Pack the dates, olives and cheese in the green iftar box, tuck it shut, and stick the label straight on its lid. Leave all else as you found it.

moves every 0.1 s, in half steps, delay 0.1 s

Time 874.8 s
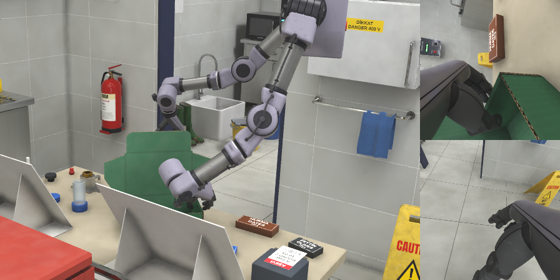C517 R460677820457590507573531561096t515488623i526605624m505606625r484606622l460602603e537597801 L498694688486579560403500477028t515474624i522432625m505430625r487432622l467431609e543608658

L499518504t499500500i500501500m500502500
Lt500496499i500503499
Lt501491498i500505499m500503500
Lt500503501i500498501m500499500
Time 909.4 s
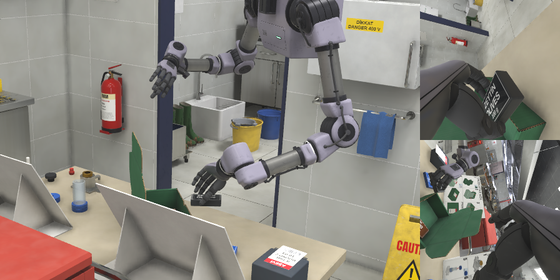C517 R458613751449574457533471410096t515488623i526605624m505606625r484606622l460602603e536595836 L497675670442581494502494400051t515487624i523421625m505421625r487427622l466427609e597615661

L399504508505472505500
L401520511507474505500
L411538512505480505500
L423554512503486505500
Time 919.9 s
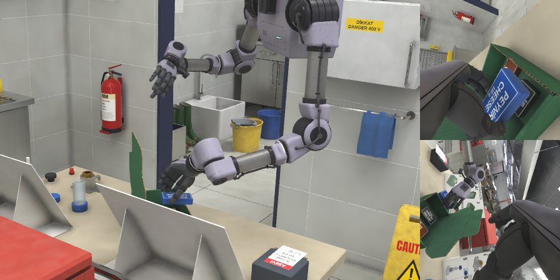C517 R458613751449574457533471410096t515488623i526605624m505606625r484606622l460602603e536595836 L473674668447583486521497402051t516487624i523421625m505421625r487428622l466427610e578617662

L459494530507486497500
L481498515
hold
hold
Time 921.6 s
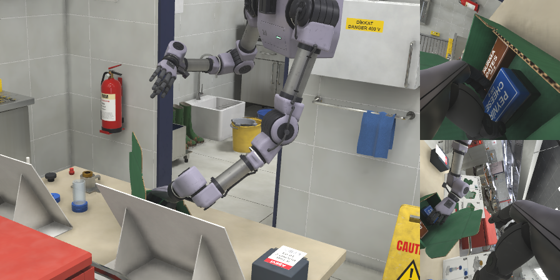C517 R458613751449574457533470410096t515488623i526605624m505606625r484606622l460602603e536595836 L464699672449585486527500404054t515489625i523420625m505420625r487428622l466427610e557615665

Lr500499500l500499500
Lt501500500i500499500m500499500r500498500l500498500
Lt501500500i500499500m500499500r500498500
Lt500503500i500497500m500497500r500496500l499496500
Lt500506500i501494500m500494500r499492500l499493500
Li501494500m500494500r499489500l497488500
Lt500503500r499489500
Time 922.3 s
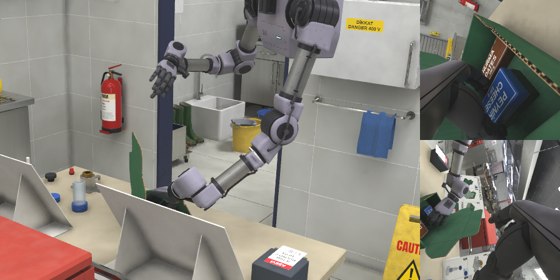C517 R458613751449574457533470410096t515488623i526605624m505606625r484606622l460602603e536595836 L464699672449585486527500404065t516494625i524414625m505414625r486418622l464417610e557615665

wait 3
Ll500499500
hold
hold
R496506497503496505500t500503501i500497501m500497500r500497500l501498501 L500490502t499501500i500498500m500497500r500498500l500498499
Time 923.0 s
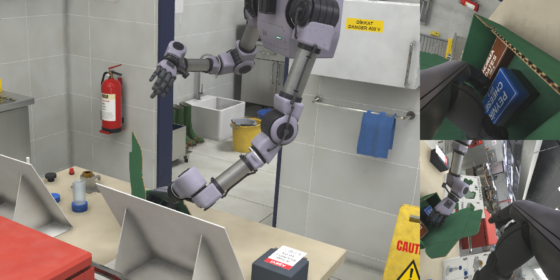C517 R458613751449574457533470410096t515488623i526605624m505606625r484606622l460602603e536595836 L464699672449585486527500404067t516495625i524413625m505413625r486412622l463412609e557615665

R493514493506492511500t500507501i499493501m500493500r501493500l501495503 L500476502
R490526486511486518500t500510501i499491501m500490500r501491500l501493503 L502456502i500498500
R487536482516480525500t500510500i499490500m500489500r501490500l501494503 L508438501t500499500i500502500m500502500r500501500l500502501
R482540475518474527500t500510500i499491500m500489500r501490500l501494503 L516424501498504502500t500498500i500502500m500501500r500503500
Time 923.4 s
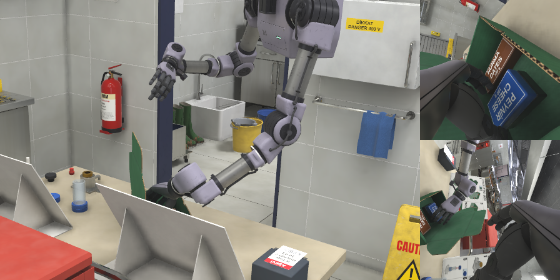C517 R456618748444571457544482412082t515498624i525595626m505596625r485596622l462595607e535600829 L464691672449585486527500404070t515496625i524411625m505410625r485410622l463411609e563616666

R480542471520470529500t500510500i499490500m500490500r501489500l501494503 L523418496495508503500t501492500i500505500m500502500r501506500l501506501
R479546468522470528500t500511500i499490500m500490500r501489500l502492502 L530422487489514506500t500498500i500502500m500503500r500501500l501504500
R479548468522468526500t500511500i499490500m500490500r501489500l502491501 L538428480484522510500t500497500i500505500m500506500r500503500l501503499
R477548468523466522500t500511500i499490500m500489500r501490500l502492500 L542434476478532513500t500496500i500505500r500505500l501503499
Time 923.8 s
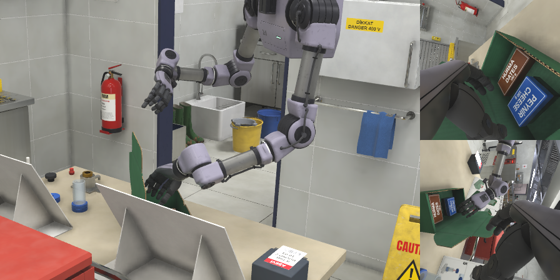C517 R452626743440566455562503421059t515510624i524583626m505584625r486584622l464586610e530607815 L469676671445582485520495402062t515491625i524415625m505413625r486414622l464417610e575617664

R476546470523464518500t500503500i500499500m500499500r500495500l501493499 L542442476475536514500t500494500i499506500m500506500r501506500l501505500
R474548470524462516500t501516498i499492499m500496499r500495500l501493499 L544444481475538514500t500492500i500505500m500507500r501507500l501506500
R472550469522462512500t500499500i500496500m500497500r500498500l500501500 L545446485476538512500t500496500i500505500m500505500l501506500
R468552471521460505500t499501500i500496500m500495500r500497500l500499500 L543448487476540512500t500497500i500505500m500505500r500505500l501505500
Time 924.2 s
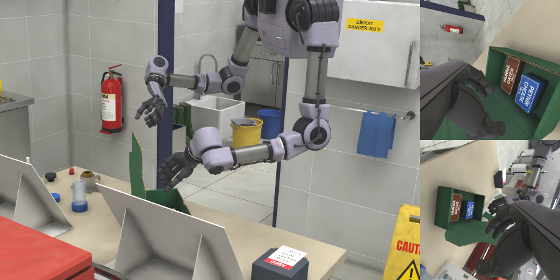C517 R447636736444566450579523443038t516523624i523575625m505577625r487575622l466576609e521610801 L478663667433573487496479402048t515484625i523422625m505422625r486421622l466423609e585617659

R466550472521460497500t500504500i500497500m500499500l501497500 L533454485476540510500t500497500i500505500m500505500r500505500
R470546469520460491500t501521496i499490498m500497499 L522460477476540508500t500496500l500501500
R479538468516460488500t500499500i500499500m500499500l500499500 L509464469477542506500t500495499i500503500m500501500
R489526470512464488500i500504500l500499500 L502468462477542502500t500499500i500501500m500501500
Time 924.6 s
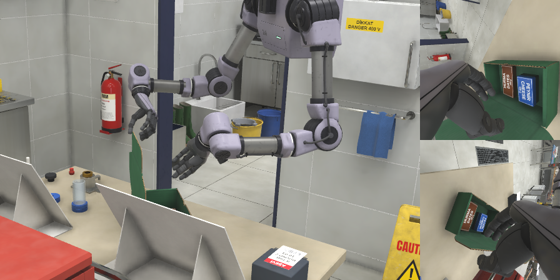C517 R441647730462574445592527471023t516532623i522567625m505573625r487573622l466574609e507607786 L484654663425566495472462412039t515481625i523427625m505427625r487427622l466426609e587615651

R496514477508472489500t499489502 L498472459478542501500t500499500i500499500
R500506486503484492500 L491480452480538499500i500499500
R501502494503492496500 L484492447485534494500
R500500498 L469506438492528487500
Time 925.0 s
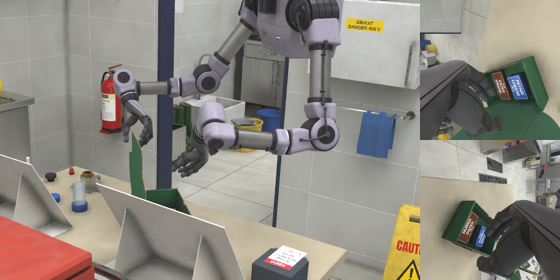C517 R441650726477579443597521490037t515521624i523573625m505573625r487573622l466573609e500603780 L482649653426567508447449432037t515479624i523427625m505427625r487427622l466426609e580613642

L454518432501522482500
L446520435510516477500
L445516441516514474500
L449502453518514477500
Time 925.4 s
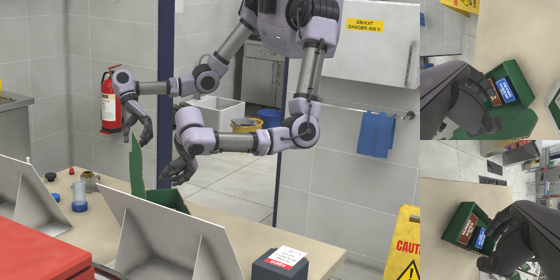C517 R441650725477579443597521490038t515521624i523573625m505573625r487573622l466573609e500603779 L474652642437575519433459438037t515479624i523427625m505427625r487427622l466426609e559607635

L457490463520514479500
L471486477517510484500
L482488487511506492500
L492494497507502497500
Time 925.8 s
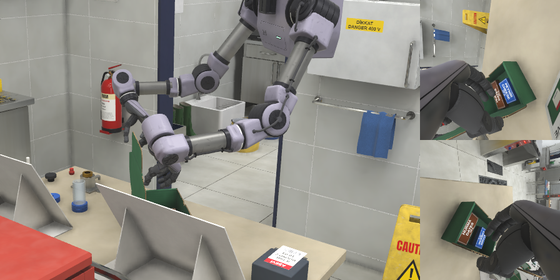C517 R441650725477579443597521490038t515521624i523573625m505573625r487573622l466573609e500603779 L466651636449579535423477440037t515479624i523427625m505428625r487427622l466426609e542599631

L498498500502500498500
hold
hold
R498506498t500501500i500499500m500499500r500499500l500499500 L498506502r500501500l500501500
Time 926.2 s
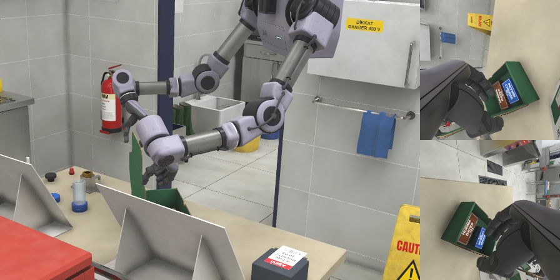C517 R441650725477579443597521490038t515521624i523573625m505573625r487573622l466573609e500603779 L466650636450579537422479440037t515479624i523427625m505428625r487427622l466426609e542598631

R497514495t500504499r500498500l500498500 L493512503t500498500i500502500m500501500r500502500l500502500
R496524489t501510499i500496500m500498500 L489522506500502500500t500496500
R494532485t500502500i500498500m500498500r500498500l500498500 L487532508t500491498i500505499m500502499r500502500l500502500
R493538483t500501500m500499500 L484538510500502500500t500499500i500502500m500502500
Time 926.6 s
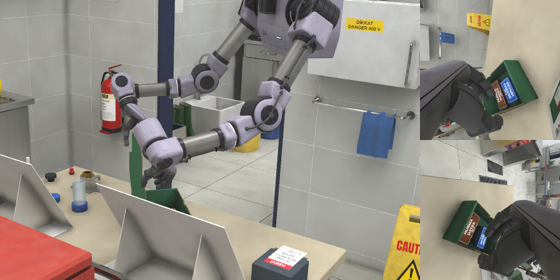C517 R440655724477579443597521490029t515527624i523570625m505571625r487571622l467572609e499603778 L464655637451579537422479441030t515475624i523430625m505429625r487429622l467428609e539597633

R493538483t500505499i500497500m500497500r500496500l501497500 L482538509t500495499i500503500r500503500l501504500
R492538485498498500500t500501500i500498500r500497500 L484538510498502500500t500503501i500499501m500500501l500501500
R494532487t500501500i500499500m500499500r500496500l501496500 L486532510t500498500i500503500m500503500r500504500l501504500
R497522491500500502500t501509498i500495499m500497499r500496500l501496500 L491522509t500498501i500504500m500505500r500504500l501504500
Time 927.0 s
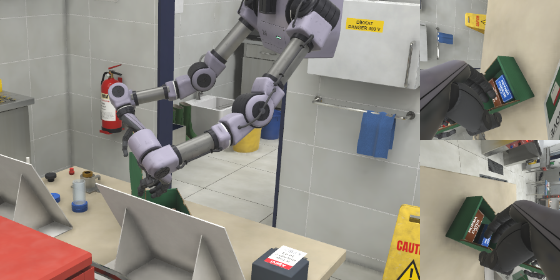C517 R438663720478578442597521491025t515529624i522568625m505569625r487567622l468567609e496600774 L460663639451579537421479442026t515473624i522433625m505431625r487433622l468432609e533594634

R501514492t500500501i500498500m500498500r500497500l500498500 L495514505i499506500m500505500r500505500l501505500
R503508496500502500500t500501501i500497500m500496500r500496500l501496500 Lt500496500i500505500m500505500r500505500l501505500
Rt499499502i500498501m500496501r500495500l501495500 L502502500t500495500i500505500m500505500r500505500l501505500
R500498502500502500500t500503500i500497500m500496500r500495500l501495500 L502498500500498500500t500495500i499506500m500505500r501506500l501505500
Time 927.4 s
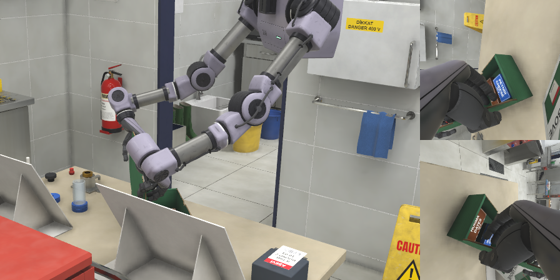C517 R439664719477578442597521490019t515531625i522565625m505565625r488562622l469563609e496600773 L460664640451579537421479442016t515469624i522438625m505437625r488439622l469438609e532593635

R502498502502504500500t500505500i500496500m500495500r500495500l501495500 L504500501t500496500i499505500m500505500r501506500l501505500
R504500503t500505500i500495500m500495500r500495500l501495500 L504500503500496500500t500495500i499506500m500505500r501506499l501505500
R506500501500504500500t500504500m500495500r500494500l501495500 L504500501500494500500t500497500i499506500m500505500l501505500
R506502501500506500500t500500499i500495500m500495500r500499500l501494500 L506500503500494500500t500501500i499506500m500505500r500501499l501505500
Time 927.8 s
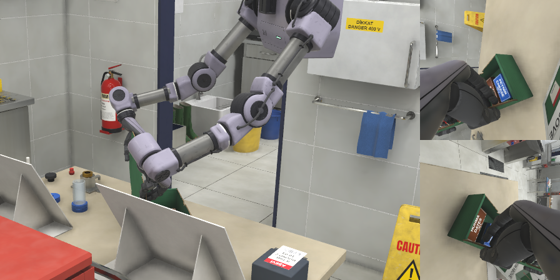C517 R439664720476579443597521488009t515536625i522560625m505559625r488557622l470557610e497601774 L461664640450579536423479440005t515464625i521445626m505444625r488444622l470444609e534595635

R508502499500508500500t500499500i500495500m500495500r500500499 L506500503500492500500m500505500l501504500
R510500500500514500500i500495500m500495500 L507502505500486500500t501489497i500505498m500501499r500502499l501505500
R514500498500522500500i500495500m500495500 L511502506500478500500t502476492i499509496m500503498
R518502499500530500500t500507498i500498499m500499499l500499500 L517502511500470502500t504467485i499514493m500505496r500503499
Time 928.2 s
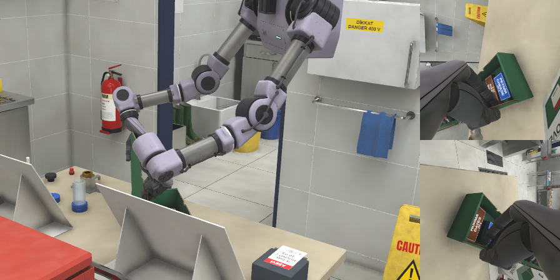C517 R441664720470579446595521478006t515533625i521554626m505554626r488557621l471553610e503605776 L463664641447579531429479433001t515462624i521448626m505445625r488445621l471448610e539599636

R523502498500534500500t502520494i499493497m500497498r500498499l500498499 L518502513500464502500i499516492m500507496r500504498l500504499
R525500496498538500500t503529487i499489494m500494496r500497499l500497499 L518502517500462500500t504472487i499518492m500508496l500505498
R526500492498538502500t504529487i499487494m500491496l500497499 L516500517500460500500l500505498
R524500490500540502500i499486493m500490495l500497499 L515500519500460500500r500503499l500504499
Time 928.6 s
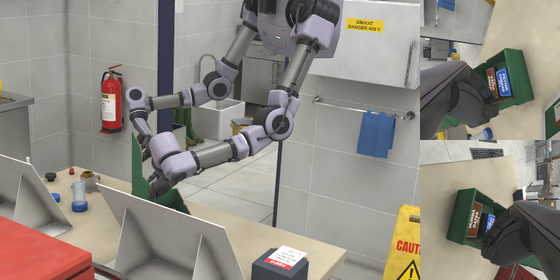C517 R445664719457579455586521454000t515539623i521552624m505554625r488555621l471552609e515611779 L466664643441579516448478417000t515461624i521448626m505446625r489446621l471450609e552607639

R522500489500540500500r500497499l500498499 L515500521500460502500l500502499
R518498489500540500500m500490495 L511500520500460502500
R518500487500540502500l499499500 L509500522502460502500
R519500485500540502500 L506500523502460502500i499518491l499501500
